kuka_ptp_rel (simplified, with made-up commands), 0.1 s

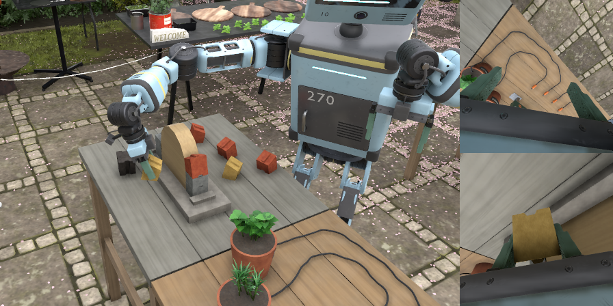R joints 108 49 -106 53 -64 88 61, 546 -439 958, -17 28 -94, -87 -50 1, 55. L joints 120 41 -72 96 104 -115 60, 459 223 1219, 0 0 -100, 0 100 0, 110. Torso joints 476. Base. Camera 1465 262 1771, -76 -36 -55, -45 89 3

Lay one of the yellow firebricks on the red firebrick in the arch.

R: PTP_REL {A1 0.75, A2 -0.19, A3 -0.14, A4 1.21, A5 -1.13, A6 1.03, A7 -2.36}
R: GRIP(44.9)
